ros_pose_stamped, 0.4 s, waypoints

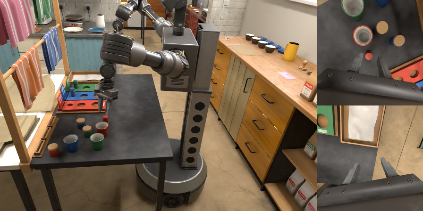R 441 -261 168, 10 1 -99, 49 -87 4, 61. L 406 356 100, 12 17 -98, 86 -52 1, 42. Base. Camera 171 1295 722, -3 -85 -52, -100 0 5
right_pose: {position: {x: 0.4407, y: -0.2612, z: 0.1681}, orientation: {x: 0.966, y: 0.253, z: 0.051, w: 0.007}}
right_gripper: {position: 0.0608}
left_pose: {position: {x: 0.4059, y: 0.3565, z: 0.0996}, orientation: {x: -0.865, y: -0.490, z: -0.094, w: 0.048}}
left_gripper: {position: 0.0418}
base: {forward: 0.0000, left: 0.0000, turn_left: 0.000}

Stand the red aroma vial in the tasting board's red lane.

right_pose: {position: {x: 0.4412, y: -0.2616, z: 0.1674}, orientation: {x: 0.966, y: 0.253, z: 0.050, w: 0.007}}
left_pose: {position: {x: 0.4041, y: 0.3579, z: 0.0468}, orientation: {x: -0.864, y: -0.493, z: -0.092, w: 0.052}}
base: {forward: -0.0001, left: 0.0000, turn_left: 0.000}
